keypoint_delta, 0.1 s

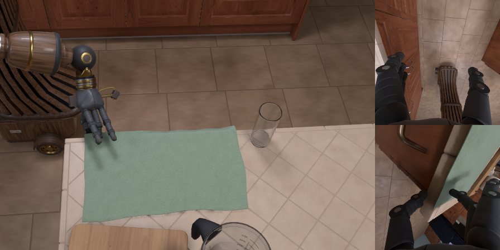R -207 1153 698, 13 69 -71, 52 -66 -54, 45, tips 0 -31 145, 23 98 133, 0 32 147, -23 101 131. L 91 974 1635, 0 100 0, 10 0 -100, 126, tips 0 76 145, 23 -74 147, 0 -74 147, -23 -74 147. Camera 2036, 5 84 55, 100 -6 0

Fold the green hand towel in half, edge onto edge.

R500501506502498498497504503t500500500i500505495m500497500r500502498 L501500499
